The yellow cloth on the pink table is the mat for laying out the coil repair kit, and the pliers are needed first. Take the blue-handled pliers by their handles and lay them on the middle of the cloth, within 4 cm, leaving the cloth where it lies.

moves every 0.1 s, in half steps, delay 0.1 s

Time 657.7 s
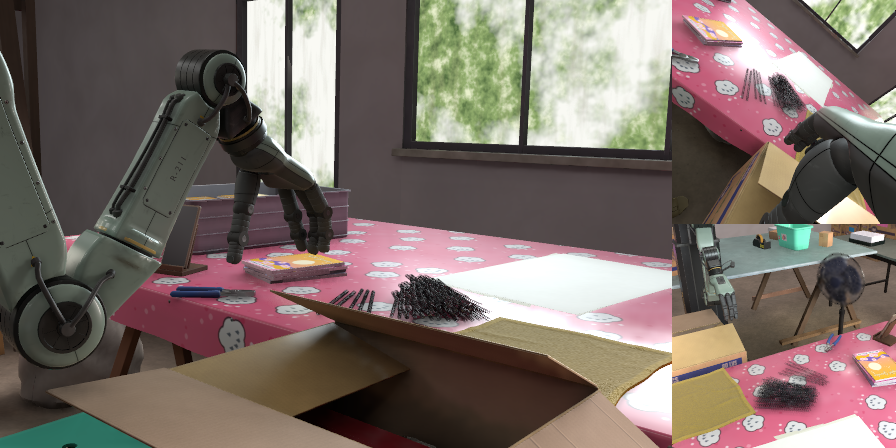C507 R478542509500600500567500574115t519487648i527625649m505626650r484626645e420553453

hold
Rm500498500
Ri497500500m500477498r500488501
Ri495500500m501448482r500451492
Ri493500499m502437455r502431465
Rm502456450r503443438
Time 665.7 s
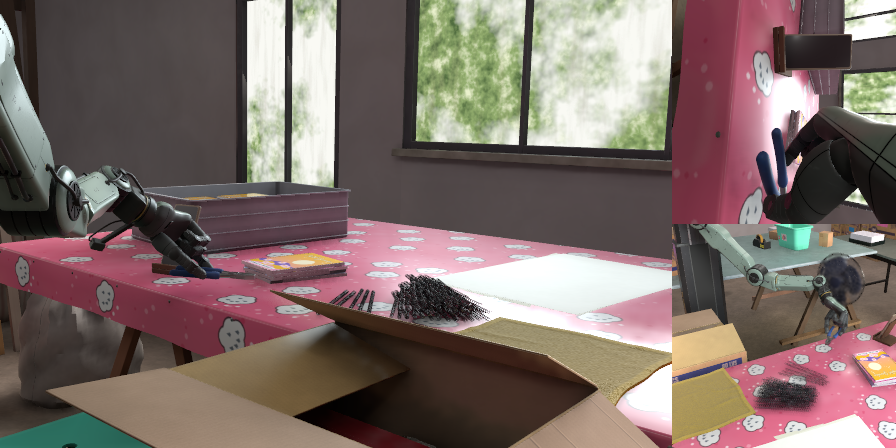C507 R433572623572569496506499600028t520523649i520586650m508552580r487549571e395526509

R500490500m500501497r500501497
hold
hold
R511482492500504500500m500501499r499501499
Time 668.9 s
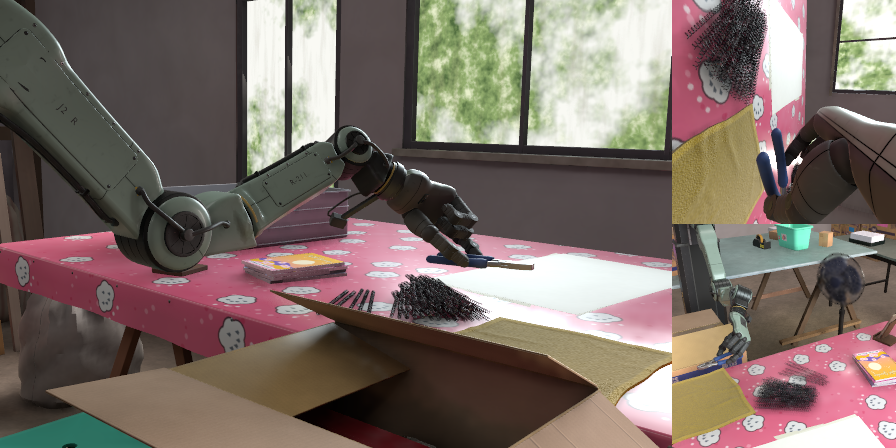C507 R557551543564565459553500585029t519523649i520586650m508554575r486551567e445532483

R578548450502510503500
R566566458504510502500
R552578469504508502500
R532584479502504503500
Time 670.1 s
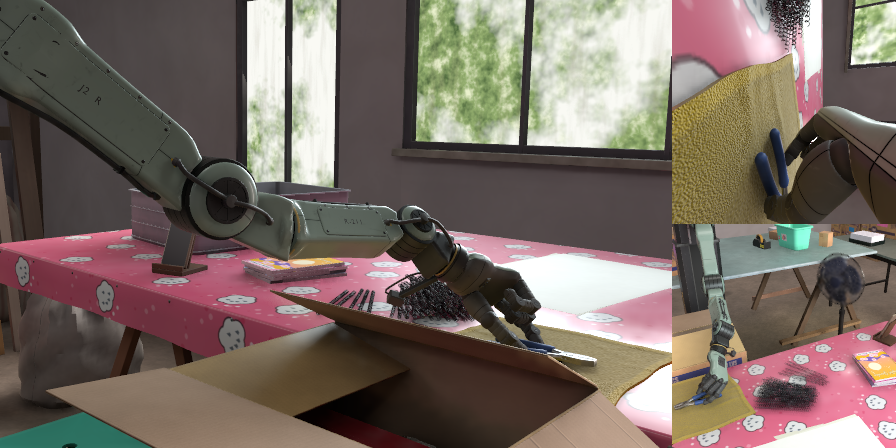C507 R577583531557569456561500579029t518523648i520586650m508554575r486551567e460521481

hold
Rt502519496i503482496m500500501r501500501
Rt501509499i501492499m500499506r501498505
Rt501498500i500504500m500498509r501497509
Rt501495500i500508500m500500508r500500508
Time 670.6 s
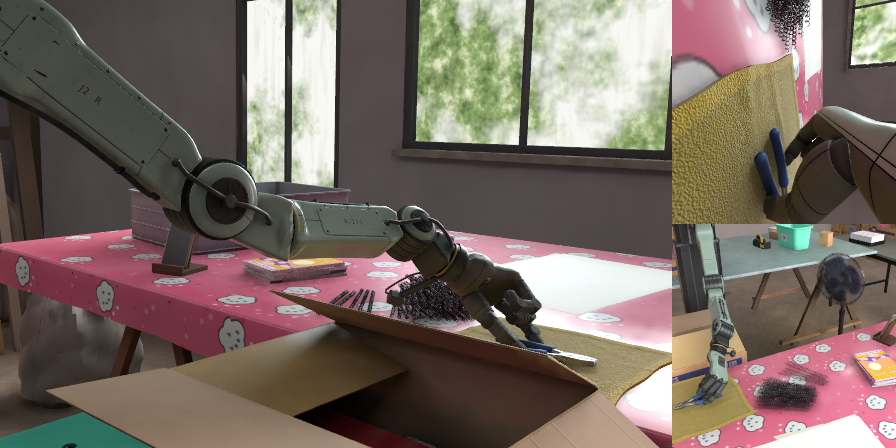C507 R577583531557569456561500579029t519522649i520587650m508553579r487550571e460521481

Rt501494500i500509500m500501508r500499507
R500502500i500506500m500500506
Rt500498500i500502500
hold
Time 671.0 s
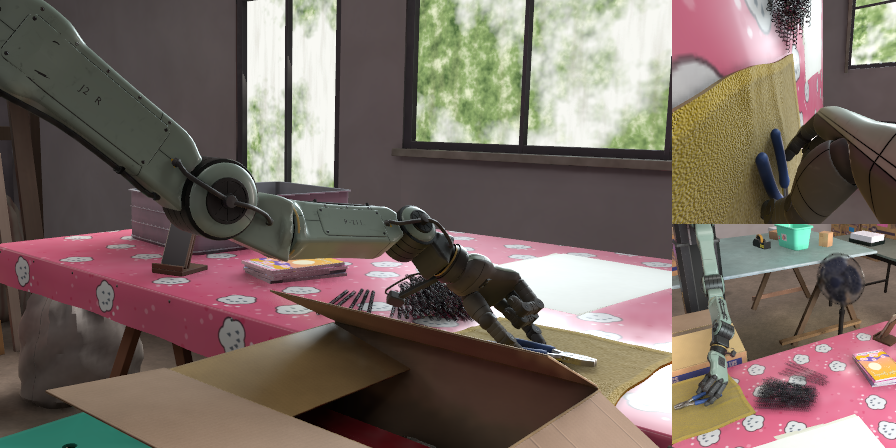C507 R577583531557569456561500579039t520517649i520596650m508552589r487548579e460521481

R500492500t500497500i500502500
R500482500t500494500i500506500
R497466502t500491500i500509500
R492450503
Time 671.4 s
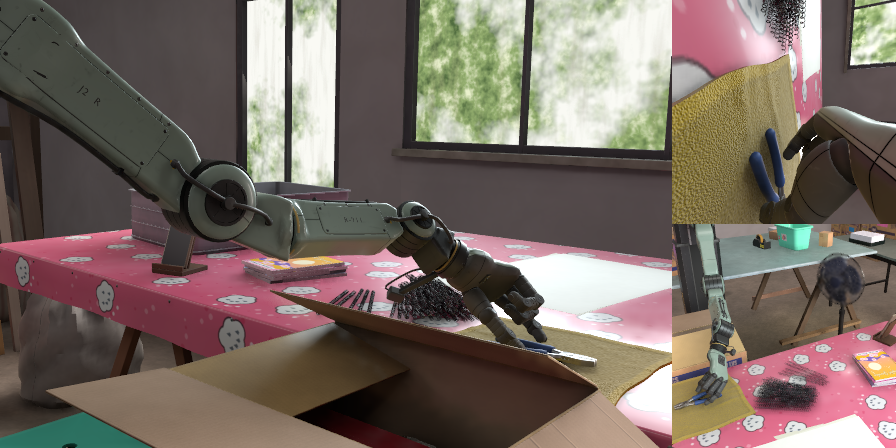C507 R577580531557569456561500579045t520512649i520600650m508552590r487548579e460522481

R487434510499500498500i500504500
R479422515498500497500
R474418522496500495500
R466428525496500495500
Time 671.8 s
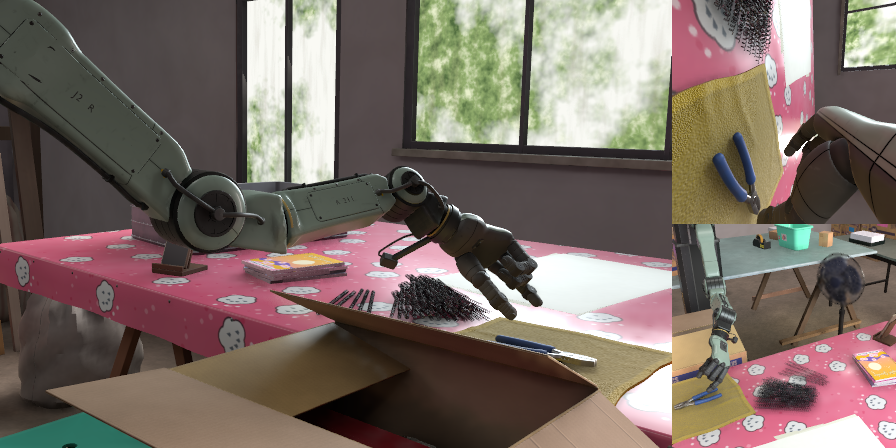C507 R574565533559568456561500580053t520507649i520605650m508552590r487548579e457525480

R468444524
R475460521496502498500
R485476513
hold
